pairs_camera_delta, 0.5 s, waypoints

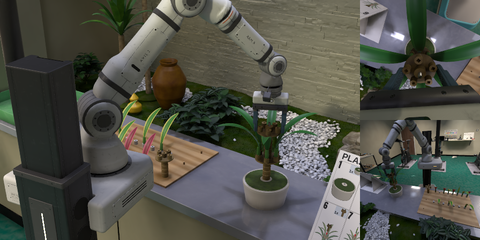R 294 27 1684, 2 91 41, -98 -7 20, 77. Base. Camera 999, -2 -91 -41

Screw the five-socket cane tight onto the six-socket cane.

position x=+0 y=+0 z=+0 rotation rx=+0.7 ry=+32.6 rz=+15.2 grip=-9 | base forward=-1 left=+0 turn_left=+0.0
